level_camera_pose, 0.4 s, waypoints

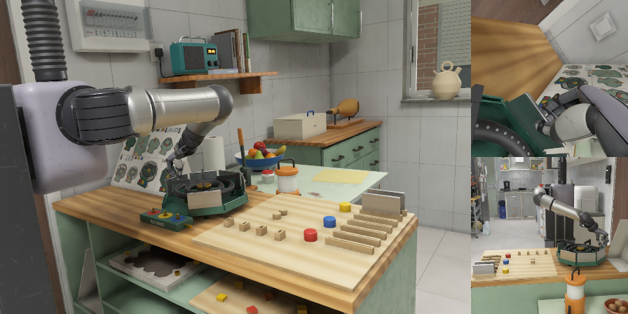R -230 306 1216, -3 99 11, -80 -9 59, 2, tips 13 32 104, 20 47 105, 6 46 105, -8 36 46. Base. Camera 390, -2 20 98, 100 8 0
R442576554497599511420491559002t500500500i500500500m500500500r500500500 B500500500

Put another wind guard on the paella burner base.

R446570552496599510420490559017t500493500i500507500m500508500r500498507
